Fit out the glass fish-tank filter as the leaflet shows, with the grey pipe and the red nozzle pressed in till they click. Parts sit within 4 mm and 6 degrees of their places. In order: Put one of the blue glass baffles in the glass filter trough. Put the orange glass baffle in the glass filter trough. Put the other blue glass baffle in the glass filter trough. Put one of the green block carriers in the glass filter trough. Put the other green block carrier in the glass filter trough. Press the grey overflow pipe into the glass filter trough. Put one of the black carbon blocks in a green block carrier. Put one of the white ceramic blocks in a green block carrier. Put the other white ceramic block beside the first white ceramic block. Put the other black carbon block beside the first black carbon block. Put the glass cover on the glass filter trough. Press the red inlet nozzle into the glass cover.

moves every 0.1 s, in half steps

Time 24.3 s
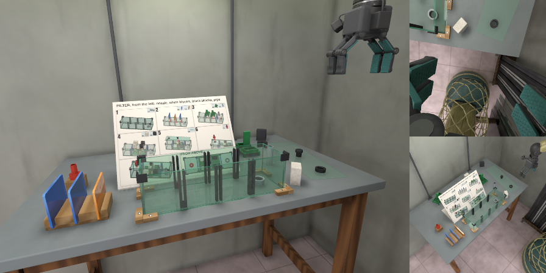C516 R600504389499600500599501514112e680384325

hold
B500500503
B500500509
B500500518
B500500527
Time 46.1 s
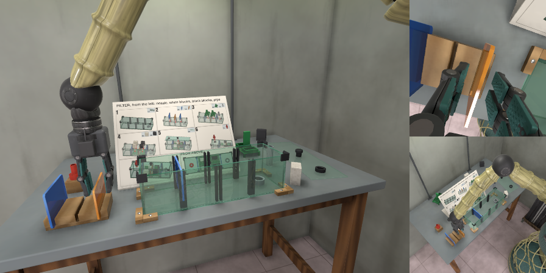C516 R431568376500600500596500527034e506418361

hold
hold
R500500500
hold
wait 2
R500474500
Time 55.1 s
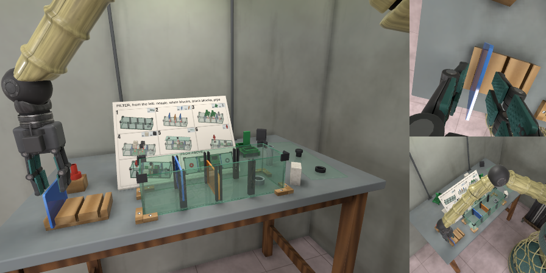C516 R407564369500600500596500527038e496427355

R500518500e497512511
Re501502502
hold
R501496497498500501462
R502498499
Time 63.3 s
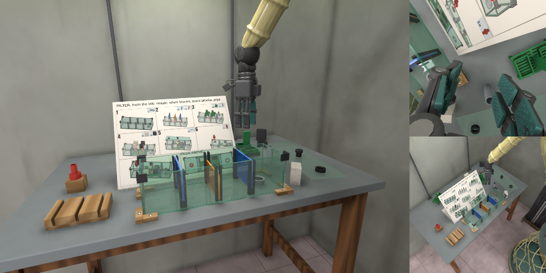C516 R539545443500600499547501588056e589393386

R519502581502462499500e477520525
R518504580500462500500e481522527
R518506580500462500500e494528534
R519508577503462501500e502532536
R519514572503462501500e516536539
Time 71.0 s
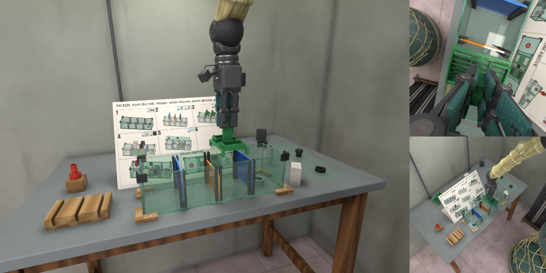C516 R517534397500600500473500596011e552377338

R502528503
R499532503
R500526500
R501524497
R499524498
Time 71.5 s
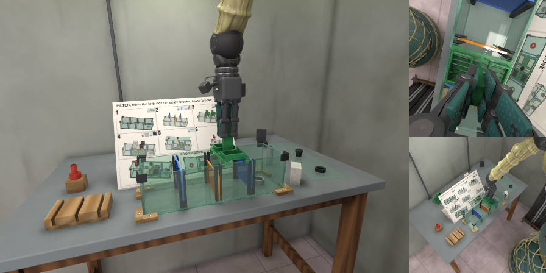C516 R517541398500600500473500596011e548380344

R500530500
R500540500
R500556500
R502568499
R500568500
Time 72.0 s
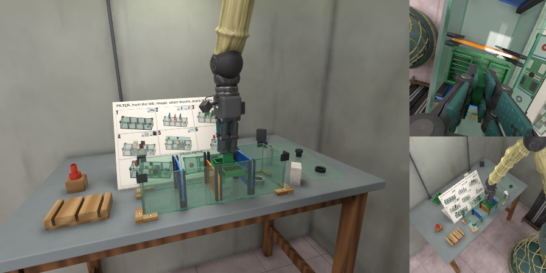C516 R517555398500600500473500596011e542388356

R500560500
R501542497
R501524497
R501510497
hold
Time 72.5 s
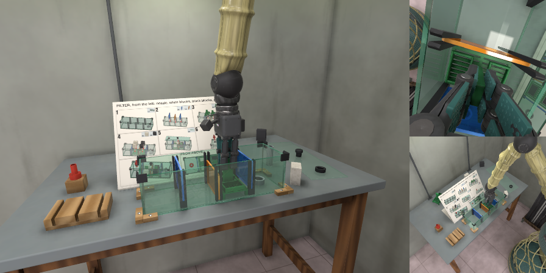C516 R517566398500600500473500596011e537394364

hold
hold
R500502500500500500515
hold
hold
hold
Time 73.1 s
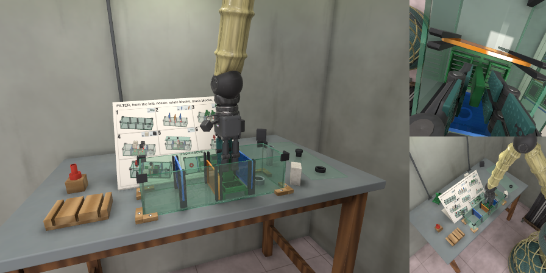C516 R517566398500600500473500596027e537394364

hold
hold
R500472500
R500442500500500500530e519462450
R499420498500502500500
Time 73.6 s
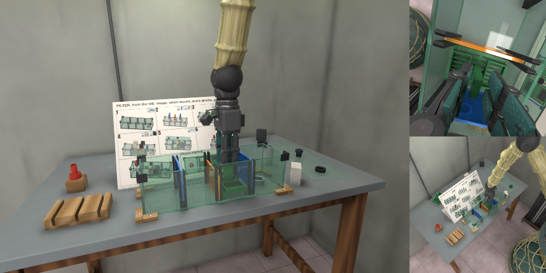C516 R517560398500600500473500596027e540390359

R496412500500508500500
R479412516500516500500
R463414533500524500500
R448420546499526498500
R439428554499526498500e464504454
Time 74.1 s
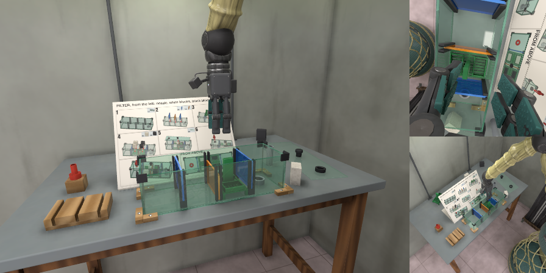C516 R512538403499600500487500599057e544381341

R434440558500526500500e454514469
R430446563500526500500e454518485
R428452564500526500500e453524499
R427458565500526500500
R425462566502526499500
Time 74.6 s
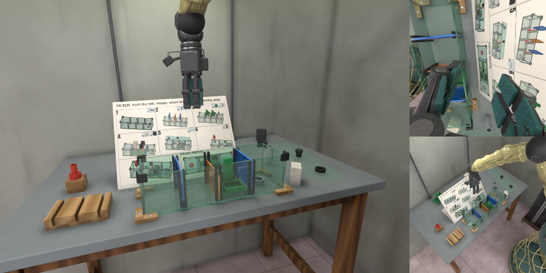C516 R491521422500600499515501599057e531387337

R423466567502524499500
R422472570501524502500
R422478570501524502500e449548532
R422484570501524502500e445554534
R421488571501526502500e448558542
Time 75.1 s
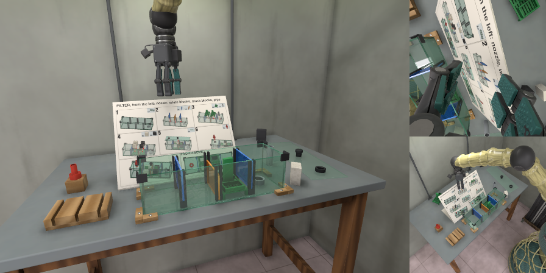C516 R470513441500600500537500593057e516400345

R421494571501526502500
R422502573501526502500
R422512573501526502500
R422520570501526502500
R423532567501526502500e459596561
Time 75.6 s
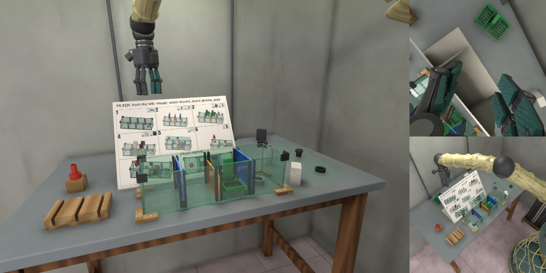C516 R448514461500600499560500580057e504420361

R427544565501526502500
R434560561503526501500
R444572555501526502500
R454584545502522503500
R464594534502520503500
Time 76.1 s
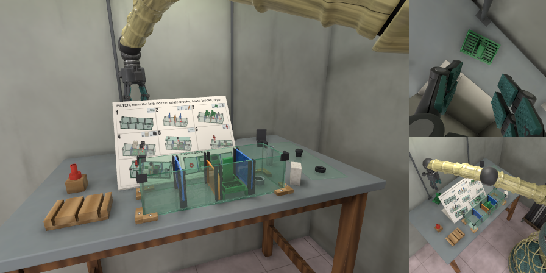C516 R431531476501600500577500564057e496450378

R474598522501518502500
R483594514501514502500
R493574508502510503500
R499550503501506502500e492532502
R502522499
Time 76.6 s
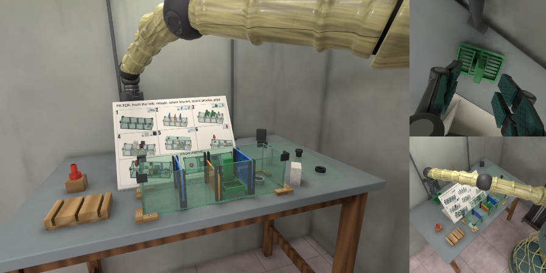C516 R426553480500600500584500554057e494468384

R501508497
R500500500501500502500
hold
R500502500
R500516500
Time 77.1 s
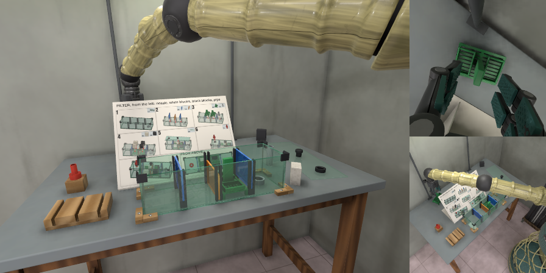C516 R426555480500600500584500554057e494469384

R501532502
R499542503
R499546503
R500538500
R501526497
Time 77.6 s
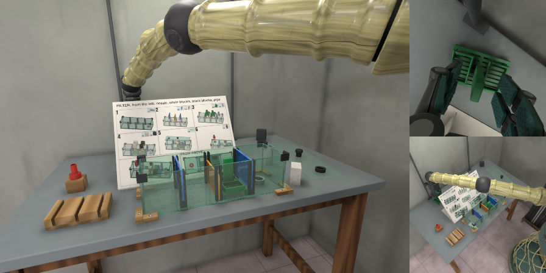C516 R426565481500600500584500554057e493476386

R501514497
hold
hold
R499496498500500500460
R499496498500500500460
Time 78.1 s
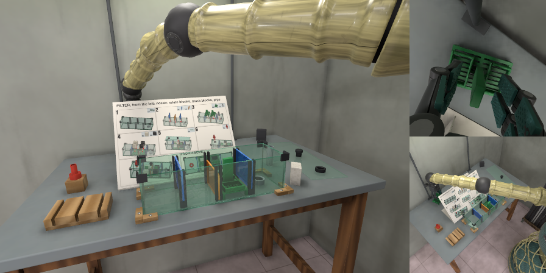C516 R426567481500600500584500554053e493477386

R502498499500500500460
R502500499500500500467
hold
hold
hold
hold
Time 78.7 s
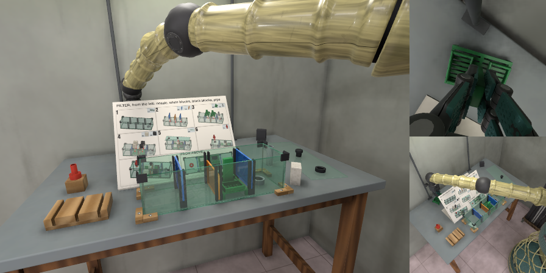C516 R426567481500600500584500554011e493477386

R499472498
R499442498
R501420497
R501412497
R501406497e504458491
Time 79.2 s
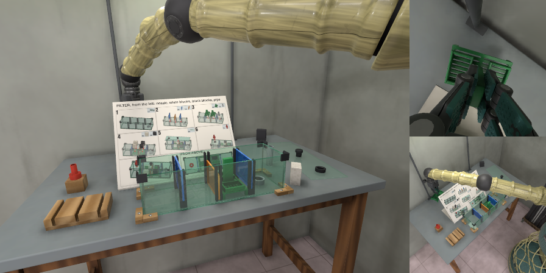C516 R426554481500600500584500554011e495468385

R501404497500496500500
R503400494500492500500
R508394491502490499500
R513392483500488500500
R517394477499486498500
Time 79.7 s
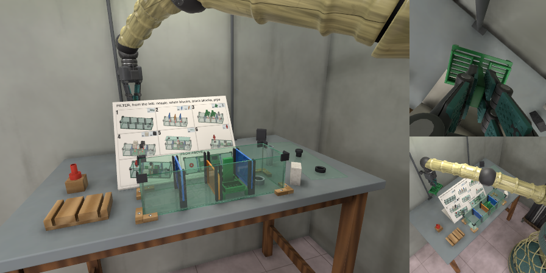C516 R428524479499600500580500560011e497452381

R522398469499484498500e509428463
R528404461500482500500e510416448
R536412450502480499500e516406440
R543420438501476497500e522404434
R551436429499474498500e526402425
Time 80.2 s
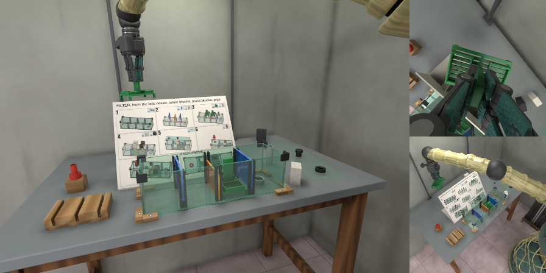C516 R436499467499600501567500574011e502427366

R557452423499474498500
R561470417499472498500
R561484414499472498500
R563498413499472498500
R563508413499472498500e536438426
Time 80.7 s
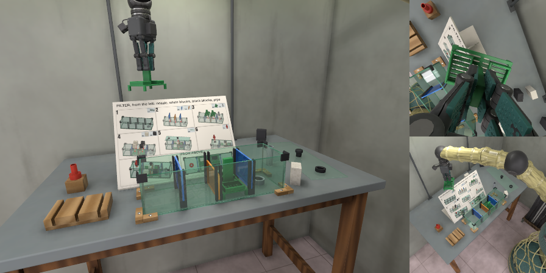C516 R453492445499600501545500589011e513402344

R561518414499472498500
R561526417501472497500
R562534419499474498500
R560538420499474498500e538464453
R556542421499474498500e535470457
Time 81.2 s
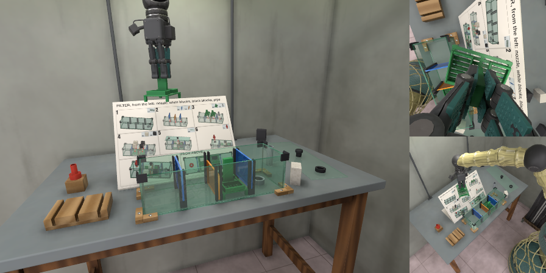C516 R470500422499600501521500598011e525389328

R556548421499474498500e536472466
R556554424499474498500
R554556430499474498500
R551562432499474498500
R547568436499474498500
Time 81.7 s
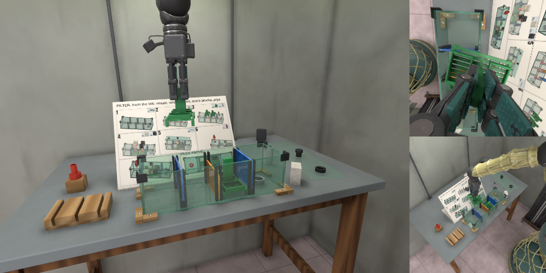C516 R485516402500600501496499600011e534382322

R542572444498474501500e515494514
R535572452498476501500e509500525
R523560468500480500500
R512542484500484500500
R503520494
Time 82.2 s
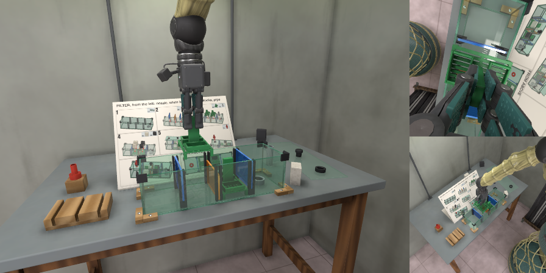C516 R493533391499600500475500597011e536382328

R501506497
hold
hold
R500514500500498500500
R500530500
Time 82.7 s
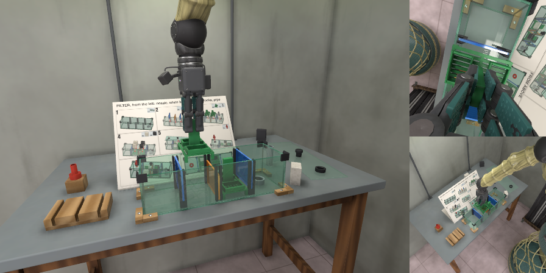C516 R494535391499600500473500596011e536383330

R500532500
R500526500
R502524499
R500524500
R500530500
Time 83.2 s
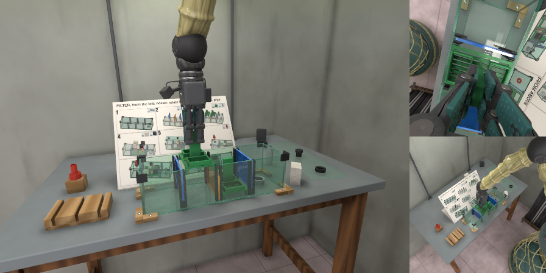C516 R494544391499600500473500596011e532386336

R500540500
R499556498e467530535
R499568498
R499568498
R500558500
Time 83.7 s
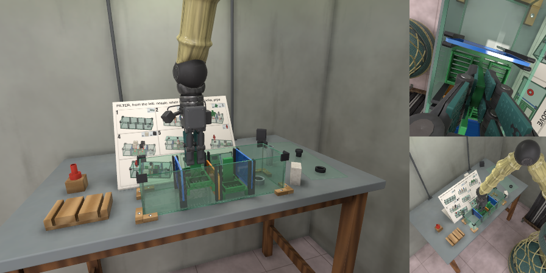C516 R493560391500600500473500596011e524394346

R502542499
R501524497
R499510498
hold
R502500499
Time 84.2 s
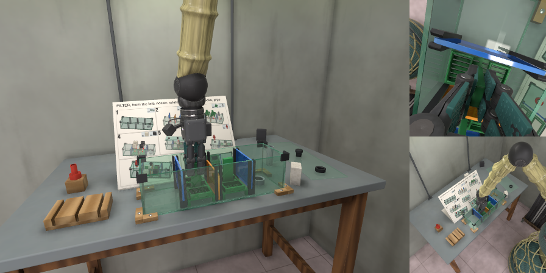C516 R493566391500600500473500596011e521398351

hold
R500500500500500500515
hold
hold
hold
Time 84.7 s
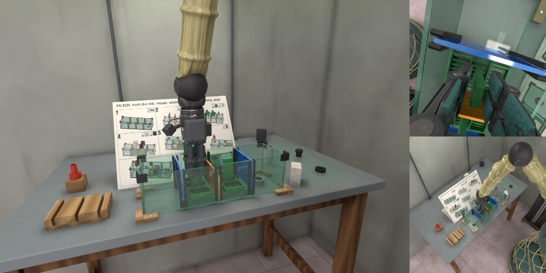C516 R493566391500600500473500596027e521398351

R502500499
hold
hold
R500472500
R500444500500500500534
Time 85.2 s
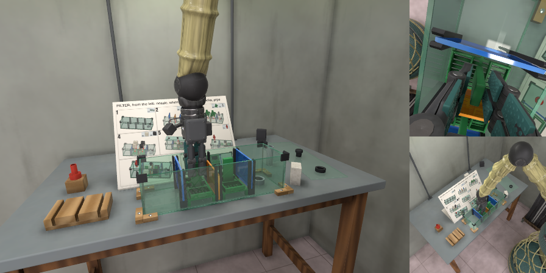C516 R493564391500600500473500596027e522397350

R501430497e528462449
R505432501
R523448519
R546464536
R567476552
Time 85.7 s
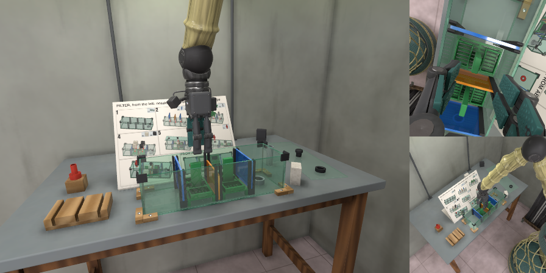C516 R499549395499600500473500596061e533388343

R580482560
R585488564e547490542
R585492564
R585496564
R586498566
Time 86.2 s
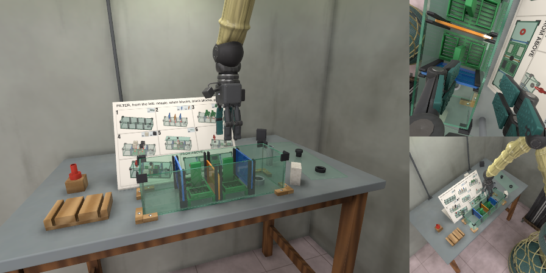C516 R522546412499600499473500596061e548385356

R586500566
R586504566
R586508566e540510546
R586512566e538514545
R585516564e543518551
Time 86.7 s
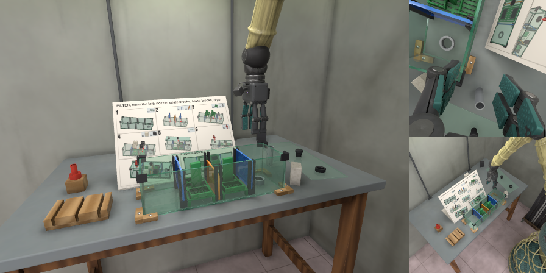C516 R546547431499600499473501596061e563387370

R581522562e544522553
R571534556e536528558
R557546543e526534557
R531546526e508532546
R511540507e496526533
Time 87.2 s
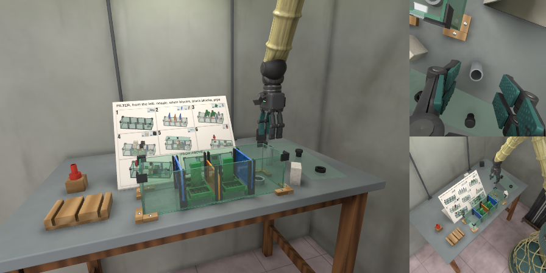C516 R563558444499600499473501596061e573394385

R500522500e493514516
Re496504505
hold
hold
R500518496
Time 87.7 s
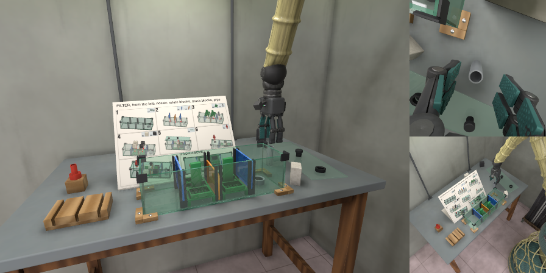C516 R563560444500600500473500596061e572396388

R500536493
R501548495
R501548497502500499500
R501542497
R499528498
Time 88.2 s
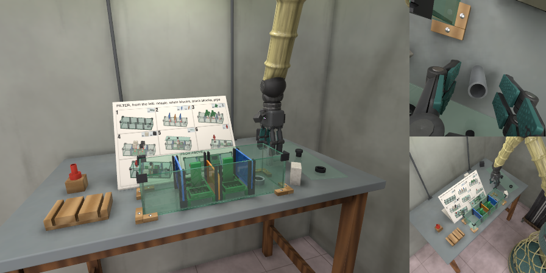C516 R563572443500600500473500596061e570403395

R499514498
hold
hold
R499498498500500500460
R502500499500500500460
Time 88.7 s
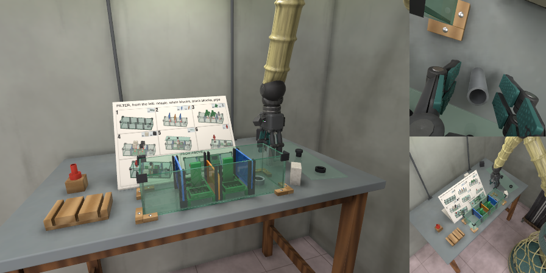C516 R563574443500600500473500596056e570405397

R502500499500500500460
R500498500500500500465
hold
R499498498
hold
hold
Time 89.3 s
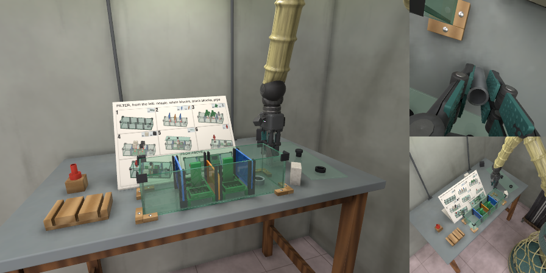C516 R563574443500600500473500596021e570405397

R500470500
R499440498
R499416494
R497404488
R488400475e498438416
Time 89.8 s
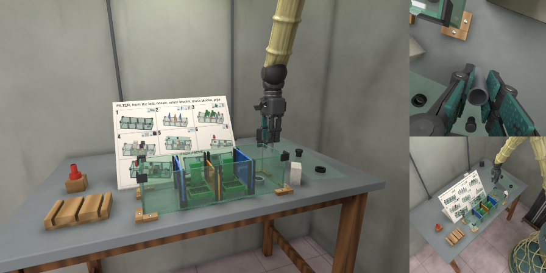C516 R563558442500600501473499596021e573394385

R480404461e490440406
R469418442e485446405
R458436423
R454458411
R451480406
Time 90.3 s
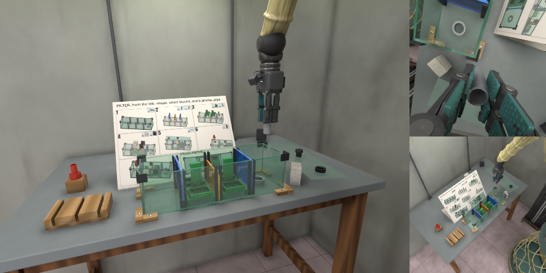C516 R554537425500600501473499596021e569379359

R450500409
R453514414e465492455
R465524435e470500480
R479526459
R492518482
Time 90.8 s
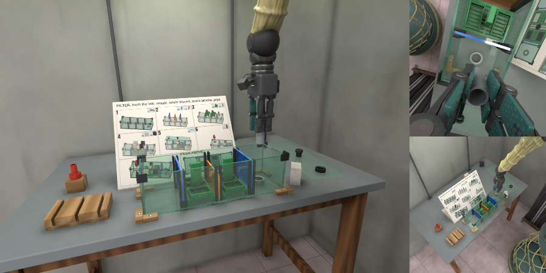C516 R543541405501600501473499596021e560378349

hold
hold
hold
hold
R498526501
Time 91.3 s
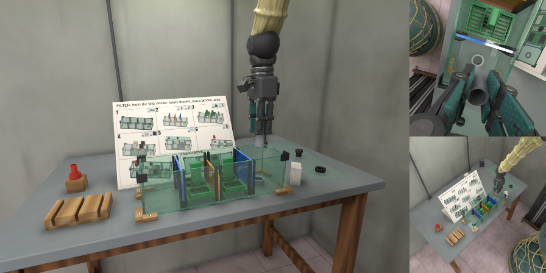C516 R543542405500600500473500596021e561378350

R497552499
R497570499
R500574500
R501574497
R501570497
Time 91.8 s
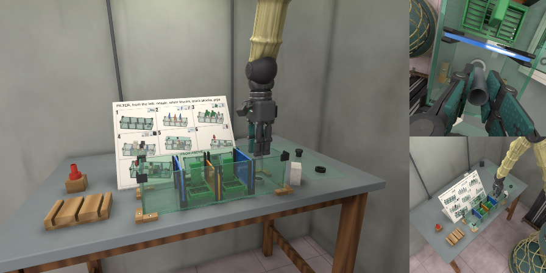C516 R543560405501600500473500596021e555388368

R500556500
R500540500
R501530497
R501526497
R499526498
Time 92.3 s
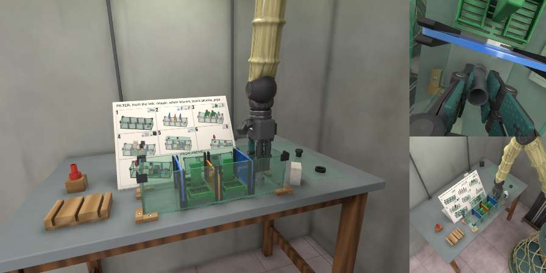C516 R543572405501600501473500596021e551397379

R499522498
R499514498
hold
hold
R497504499
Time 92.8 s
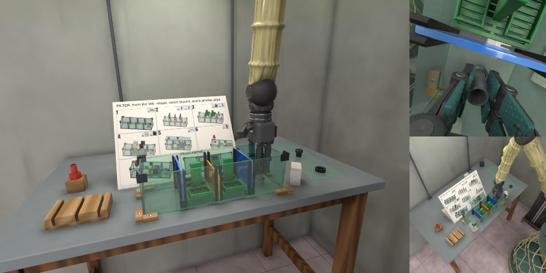C516 R543573405501600501473500596021e551398380

R497496499
R497494499
hold
hold
R497494499500500500516
